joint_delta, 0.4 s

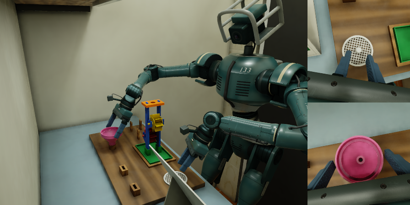R joints 80 50 -88 94 -124 65 57, 601 -276 113, 54 -6 -84, -11 -99 0, 110. L joints 71 42 -84 114 -126 66 45, 487 91 86, 43 -26 -86, -50 -86 1, 34. Torso joints 428. Base. Camera 995 648 588, -53 -78 -32, -83 56 0

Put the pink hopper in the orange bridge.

R489489498477494484496500 B500500500
